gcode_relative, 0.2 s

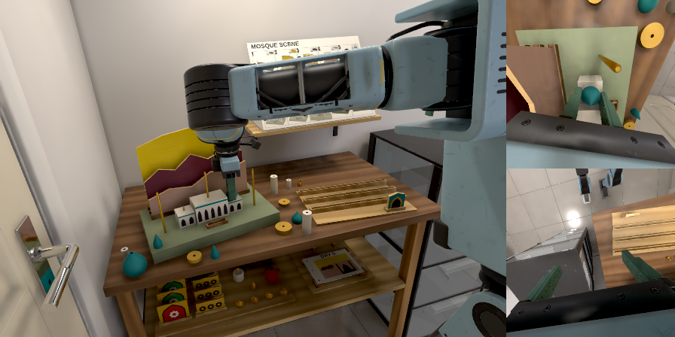R 341 -132 279, 0 0 -100, 0 100 0, 110. L 428 498 90, 0 0 -100, -100 8 0, 32. Base. Camera -337 633 513, 88 -23 -41, -28 -96 -5

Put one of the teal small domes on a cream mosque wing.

T2 G91 G1 X0.1 Y-0.1 Z0.6 A0.0 B0.0 C0.0 S43.9
